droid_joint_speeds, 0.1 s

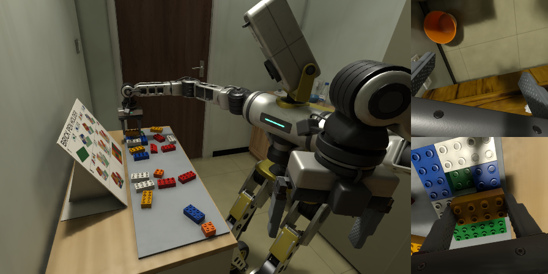R joints 73 84 -75 65 -91 88 -96, 365 -630 856, 0 0 -100, 97 -23 0, 62. L joints 129 59 -103 99 -66 107 -90, 400 300 1076, 0 0 -100, -75 66 0, 110. Torso joints 334. Base. Camera 677 380 1331, -55 -71 -43, -81 59 6

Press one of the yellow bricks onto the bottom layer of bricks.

[-0.10, -0.05, -0.05, -0.08, 0.05, -0.13, -0.03, 0.52, -0.01, -0.03, 0.00, -0.02, 0.00, 0.00, 0.01, 0.00, 0.000, 0.000, 0.000, 0.00]
